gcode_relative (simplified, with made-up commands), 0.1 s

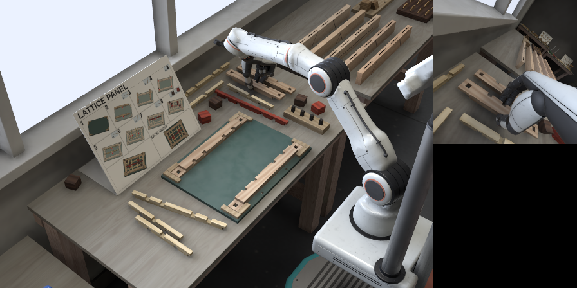R 740 -276 21, 0 -1 -100, -4 -100 1, 30, tips 21 41 176, 33 92 178, 9 93 177, -14 58 82, -30 58 74. Base. Camera -272 1230 1318, 47 -58 -67, -78 -62 0

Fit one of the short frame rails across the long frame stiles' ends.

G91 G1 X-2.8 Y3.4 Z15.0 A0.0 B0.0 C0.0 S15.9
